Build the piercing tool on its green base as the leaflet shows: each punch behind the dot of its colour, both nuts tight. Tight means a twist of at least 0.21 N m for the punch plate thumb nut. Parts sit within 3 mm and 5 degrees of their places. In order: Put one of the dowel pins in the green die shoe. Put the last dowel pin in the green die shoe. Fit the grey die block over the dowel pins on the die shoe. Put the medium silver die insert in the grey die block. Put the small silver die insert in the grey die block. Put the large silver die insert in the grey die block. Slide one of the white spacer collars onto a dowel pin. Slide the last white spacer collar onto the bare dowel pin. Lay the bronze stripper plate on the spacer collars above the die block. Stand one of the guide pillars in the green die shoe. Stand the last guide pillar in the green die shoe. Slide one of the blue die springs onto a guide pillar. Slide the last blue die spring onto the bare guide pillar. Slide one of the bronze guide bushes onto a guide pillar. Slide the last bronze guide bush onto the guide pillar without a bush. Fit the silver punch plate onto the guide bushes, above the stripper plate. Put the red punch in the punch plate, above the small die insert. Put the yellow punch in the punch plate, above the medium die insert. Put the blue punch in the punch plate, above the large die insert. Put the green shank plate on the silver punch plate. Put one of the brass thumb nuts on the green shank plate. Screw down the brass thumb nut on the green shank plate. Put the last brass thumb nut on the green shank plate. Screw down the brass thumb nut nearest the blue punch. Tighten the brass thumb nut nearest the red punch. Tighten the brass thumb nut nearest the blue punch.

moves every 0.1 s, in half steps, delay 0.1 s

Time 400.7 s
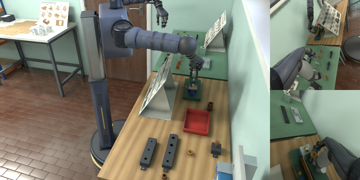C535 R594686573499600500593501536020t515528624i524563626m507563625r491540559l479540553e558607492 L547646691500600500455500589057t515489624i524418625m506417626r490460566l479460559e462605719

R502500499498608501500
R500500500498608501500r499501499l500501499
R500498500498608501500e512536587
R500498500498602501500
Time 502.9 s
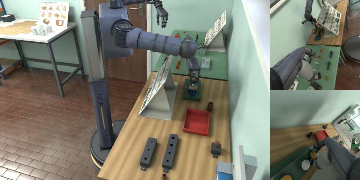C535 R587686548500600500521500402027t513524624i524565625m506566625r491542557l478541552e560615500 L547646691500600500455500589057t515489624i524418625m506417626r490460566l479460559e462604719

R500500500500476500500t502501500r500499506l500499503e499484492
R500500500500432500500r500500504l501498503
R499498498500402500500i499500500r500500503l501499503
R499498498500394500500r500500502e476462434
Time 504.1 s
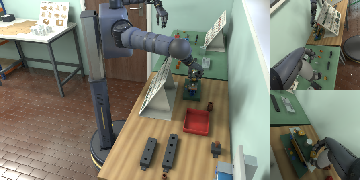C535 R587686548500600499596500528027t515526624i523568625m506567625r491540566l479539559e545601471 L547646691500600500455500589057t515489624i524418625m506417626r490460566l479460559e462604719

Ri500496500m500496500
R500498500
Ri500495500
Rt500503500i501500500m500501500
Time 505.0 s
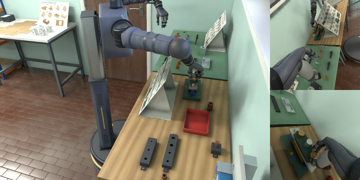C535 R587686548500600500596500528020t515528624i524563625m506564624r491540563l479539557e545601471 L547646691500600500455500589057t515489624i524418625m506417626r490460566l479460559e462604719

R502500499500568500500l501501498e532516540
R502500499500598500500r500500497l501501498
R502500499500608500500l500500498e552524580
R500500500498608501500r499500497l500500498
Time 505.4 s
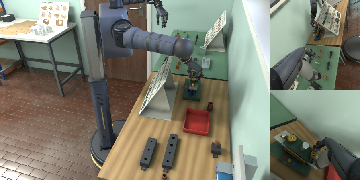C535 R587686548500600500599500485020t514528624i524562625m506563625r491540560l479540555e550605478 L547646691500600500455500589057t515489624i524418625m506417626r490460566l479460559e462604719

R499500498498608501500
R499500498498610501500t505517496m499493497r500501498l500501498e529532570
R499500498498610501500
R497500499498584501500
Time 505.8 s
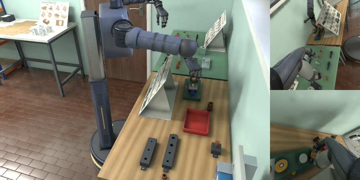C535 R587686548500600500547500412020t512528624i524562625m506564625r490540557l479541552e558611495 L547646691500600500455500589057t515489624i524418625m506417626r490460566l479460559e462604719

R497500499498540501500t508516496m500492497r499501499l500501499
hold
hold
Rt510516495m499491496r500502499
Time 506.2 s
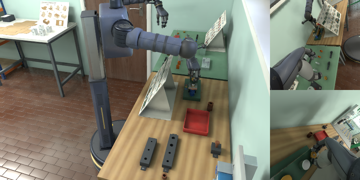C535 R587686548500600499521499402020t510528624i524562625m507564625r490541556l478542551e560615500 L547646691500600500455500589057t515489624i524418625m506417626r490460566l479460559e462604719

Rt505508498i499497499m500496498r500501500
Rt499500500i500499500m500501500r500499500
Rt498499500i500501500m501503501
Rt499498500i500502500m500504501r500499500
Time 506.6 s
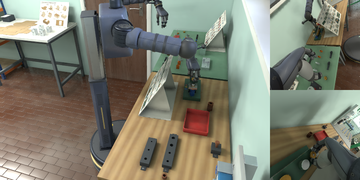C535 R587686547500600499521499402022t511527624i524563625m506564625r490541556l478542551e560615500 L547646691500600500455500589057t515489624i524418625m506417626r490460566l479460559e462604719

Rt500498500i500502500m500503500
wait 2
Rt501500500i500501500r500500501l500499501
R500500500500476500500t503500500i500502500r500498503l500500503
R500500500500432500500t504500500i499502500r500499506l500499504e492474469
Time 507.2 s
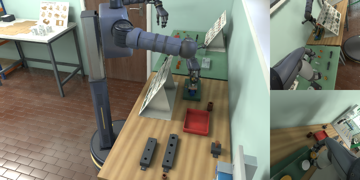C535 R587686547500600499521499402027t510525624i524566625m506568625r490541556l478542551e560615500 L547646691500600500455500589057t515489624i524418625m506417626r490460566l479460559e462604719

R499500498500402500500r500500504l501498506
R499500498502394499500r500499503e476462434
R499500498503392501500i500501500r500500502
R500498500500392500500t501501500r500500502e460468423
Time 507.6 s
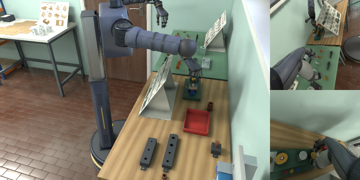C535 R587686548500600500575500434028t514524624i524567625m506568625r490540562l479540557e557609490 L547646691500600500455500589057t515489624i524418625m506417626r490460566l479460559e462604719

R501498502500392500500l500500501
R501500502500392500500r500500502e448474425
R499498498502416499500
R499498498502460499500r500501501
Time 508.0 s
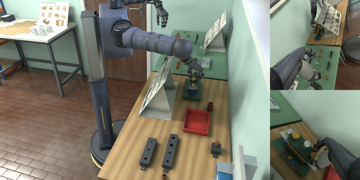C535 R587686548500600499599501511029t515524624i524568625m506568625r490540564l479540558e547603474 L547646691500600500455500589057t515489624i524418625m506417626r490460566l479460559e462604719

R502500499
hold
Ri500493500m500496500r500500501l500500501
Ri500491500
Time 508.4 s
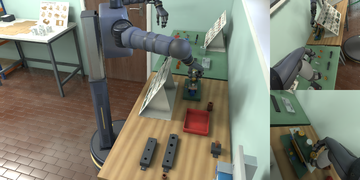C535 R587686548500600499596500528029t515525624i524568625m506568625r490540565l479540559e545601471 L547646691500600500455500589057t515489624i524418625m506417626r490460566l479460559e462604719

Ri500496500m500496500
Rm500496500
Rm500496500
Rt500505499i499497499m500499499
Rt501517496i499492498m499495497r500500498l501500498
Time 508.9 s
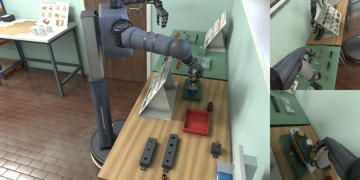C535 R587686548500600499596500528024t515524624i524563625m506563625r490540566l478540560e545601471 L547646691500600500455500589057t515489624i524418625m506417626r490460566l479460559e462604719

Rt502526492i498488496m499490495r500500497
R500500500500510500500t503528491i498487496m499488495l501500497
R502500499500530500500t502520494i498490497m500492497r500500497
R502500499500544500500r500500497l500500498e521506525
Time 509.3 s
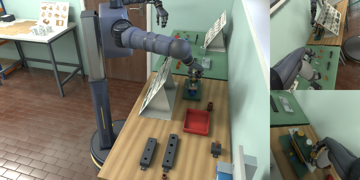C535 R587686548500600500598500522020t515527624i524562625m506562624r490540563l479540557e545602471 L547646691500600500455500589057t515489624i524418625m506417626r490460566l479460559e462604719

R502500499500548500500t502518494l500500498
R501500497500548500500t504520494r500500497l500500498
R501500497500548500500t507523493i498490497m500490496l500501498
R499500498498536501500t509525492i498489496m499489495r500501497l500501498
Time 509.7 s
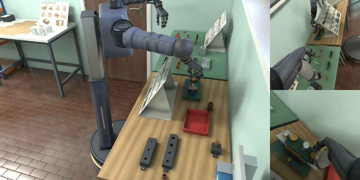C535 R587686548500600500599500486019t510527624i523560625m506562625r490540560l479540554e549604477 L547646691500600500455500589057t515489624i524418625m506417626r490460566l479460559e461604719

R499500498498516501500t510526491i498488496m499488495l500501498
Rt511526491l500501498
R499500498500502500500r499501499l500501498
hold
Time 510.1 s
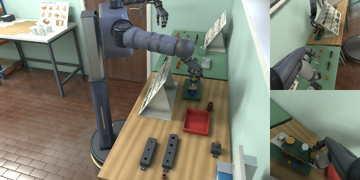C535 R587686548500600500597500475019t510528623i524560625m506563625r490541557l478541552e552606480 L547646691500600500455500589057t515489624i524418625m506417626r490460566l479460559e462604719

hold
R499500498500522500500t512526491i497488495r500501499e512498517
R499500498500542500500 Le500500500
R501500497498550501500t513526491m500487494r500502499
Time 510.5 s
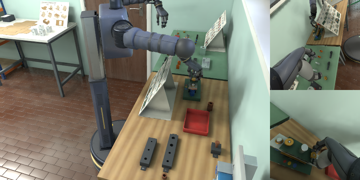C535 R587686548500600500593500464019t510528623i524560625m506563625r490542556l478542551e553606482 L547646691500600500455500589057t515489624i524418625m506417626r490460566l479460559e462605719

R499500498500548500500
R499500496500530500500t514527490
hold
hold
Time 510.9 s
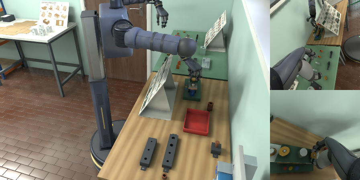C535 R588686548500600500581500441018t516528624i524559624m507563625r490543556l478542551e556608489 L547646691500600500455500589057t515489624i524418625m506417626r490460566l479460559e462604719

R497500497500502500500t505526491i498490496
Rt496519494m499486494
Rt491510497i499493498m499490496
Rt491509497i499491498
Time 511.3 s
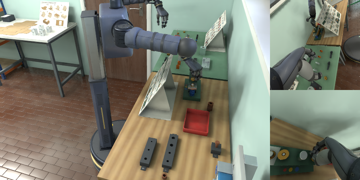C535 R588686548501600500580499439000t527545618i522554623m506558623r490543556l478542551e556608489 L548646691500600500455500589057t515489624i524418625m506417626r490460566l479460559e462604719

R493502498t495509497m499490496
Rt494503500i500496499m500495498r500499502l500499501
Rt493491503i501505500m500503500r500498505l500499503
Rt491483505i501511501m500508501r500496507l501497506
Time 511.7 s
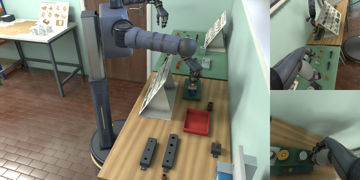C535 R588686548501600500579499439000t527546619i523554624m506557624r490543557l478541551e556608489 L548646691500600500455500589057t515489624i524418625m506417626r490460566l479460559e462604719

Rt490480505i501510501m500509501r500498507l501498507
Rt488478506
Rt486476506m500502501r500501503
Rt484476504r500500502l500500501
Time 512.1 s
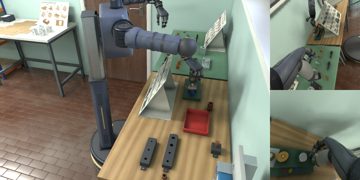C535 R589685548501600500579499439012t525538622i524565625m506566625r490540565l479539559e556608489 L548646691500600500455500589057t515489624i524418625m506417626r490460566l479460559e462604719

Rt482478502i500501500
Rt481479501
Rt481486500
Rt501505500
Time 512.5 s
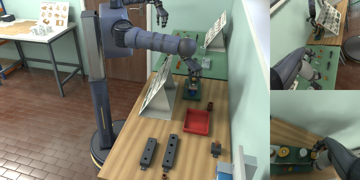C535 R588686548500600500579500439033t510518625i524566625m506566626r490540566l478539559e556608489 L548646691500600500455500589057t515489624i524418625m506417626r490460566l479460559e462604719

Rt508512500
Rt510513500
hold
R500500500
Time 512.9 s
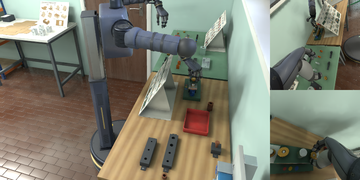C535 R587686548500600500580500440027t513524625i524566625m506566626r490540566l478539559e556608489 L547646691500600500455500589057t515489624i524418625m506417626r490460566l479460559e462604719

hold
Rt501503499
R503500501t501504499
hold
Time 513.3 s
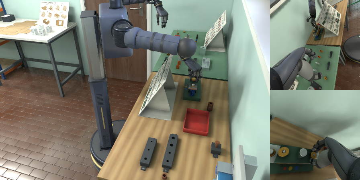C535 R587686548500600500580500440025t514526625i524566625m506566626r490540566l478539559e556608489 L547646691500600500455500589057t515489624i524418625m506417626r490460566l479460559e462604719

hold
R499488498t501496499i500507500m500507499
R499478498t502495499
R502474499t501494499m500506500
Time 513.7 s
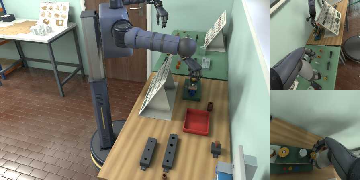C535 R587685548500600500580500440029t515525624i524569625m506569625r490540566l478539559e556608489 L547646691500600500455500589057t515489624i524418625m506417626r490460566l479460559e462604719

R502478499t500496500
R500486500
Rt499500501
hold
